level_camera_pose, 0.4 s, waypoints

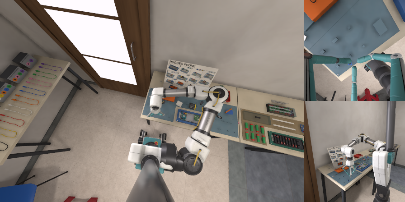R 25 918 228, 0 100 -1, 11 -1 -99, 19, tips 0 -16 167, 14 8 168, -14 8 167. Base. Camera 948, 0 93 36, 100 0 0
R506729307500600499511499401019t500500500i500500500m500500500 B500500500

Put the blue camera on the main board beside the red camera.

R499735307500600500521500402019
